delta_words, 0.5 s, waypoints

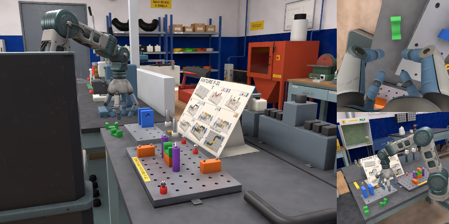R -213 278 1217, 0 100 -1, 100 0 -9, 57, tips 0 -38 158, 38 0 157, 0 38 158, -38 0 158. Base. Camera 401, 0 22 98, 100 1 0

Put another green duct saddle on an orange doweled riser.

R left 37 down 51 away 59 tipaway 1 ccw 3 open 1t500500500i500500500m500500500r500500500 B500500500
